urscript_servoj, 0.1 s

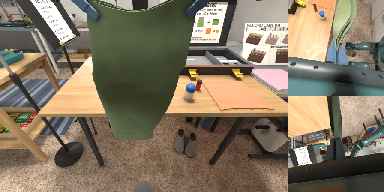R joints 103 32 -52 69 -61 102 -33, 485 -114 1162, -1 71 -70, -100 -1 1, 4. L joints 104 34 -56 70 122 -100 -35, 486 123 1157, -1 -71 -71, -100 0 0, 4. Torso joints 247. Base. Head 0 38. Camera 115 0 1188, 79 0 -61, 0 -100 0
servoj([1.7941, 0.5552, -0.9011, 1.2121, -1.0630, 1.7735, -0.5777]) # right
rq_move(246) # right
servoj([1.8235, 0.6021, -0.9855, 1.2257, 2.1325, -1.7374, -0.6140]) # left
rq_move(246) # left
set_torso([0.247])
set_base([0.000, 0.000, 0.0000])
set_head([0.0002, 0.6626])

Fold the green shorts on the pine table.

servoj([1.7945, 0.5529, -0.9018, 1.2075, -1.0623, 1.7754, -0.5782]) # right
rq_move(255) # right
servoj([1.8227, 0.6016, -0.9852, 1.2231, 2.1337, -1.7388, -0.6147]) # left
rq_move(255) # left
set_base([0.033, 0.029, 0.0018])
set_head([0.0018, 0.6621])
